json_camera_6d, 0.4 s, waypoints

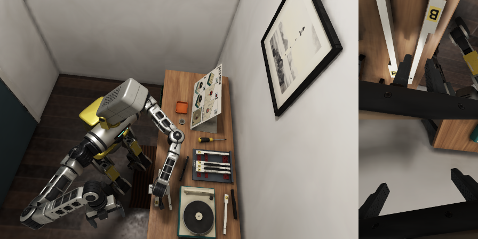R -301 430 980, 12 78 61, 93 -31 20, 110. L -118 402 1314, -10 27 96, -99 -8 -8, 25. Base. Camera 1404, 11 -51 -85
{"right": {"position": [-0.301, 0.430, 0.980], "rotation": [-0.346, -0.543, 0.765, 0.930, -0.306, 0.204], "gripper": 0.110}, "left": {"position": [-0.118, 0.402, 1.314], "rotation": [-0.049, 0.960, -0.277, -0.994, -0.075, -0.085], "gripper": 0.025}, "base": [0.000, 0.000, 0.000]}

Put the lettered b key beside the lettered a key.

{"right": {"position": [-0.302, 0.430, 0.980], "rotation": [-0.346, -0.543, 0.765, 0.930, -0.306, 0.203], "gripper": 0.110}, "left": {"position": [-0.124, 0.422, 1.350], "rotation": [-0.054, 0.959, -0.279, -0.993, -0.080, -0.083], "gripper": 0.025}, "base": [0.000, 0.000, 0.000]}
